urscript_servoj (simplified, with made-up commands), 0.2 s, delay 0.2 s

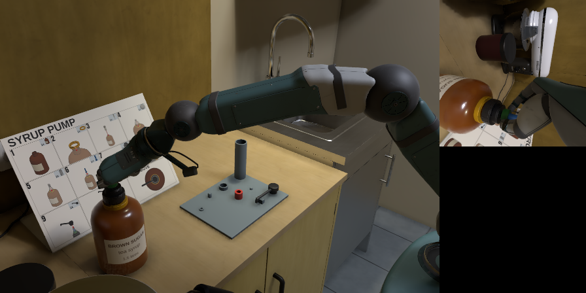R joints -38 31 76 19 -62, 653 428 1029, 70 -13 -70, 13 99 -5, 10, tips 16 29 124, 15 63 125, 6 45 63. Torso joints 507. Camera -4 781 1500, 61 -64 -48, -72 -69 0
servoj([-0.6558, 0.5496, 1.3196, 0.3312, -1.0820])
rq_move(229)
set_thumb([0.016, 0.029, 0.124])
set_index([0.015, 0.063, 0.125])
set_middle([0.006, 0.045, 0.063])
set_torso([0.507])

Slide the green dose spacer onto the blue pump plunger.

servoj([-0.6557, 0.5509, 1.3278, 0.3221, -1.0816])
rq_move(255)
set_thumb([0.016, 0.037, 0.122])
set_index([0.016, 0.055, 0.123])
set_middle([0.006, 0.045, 0.064])
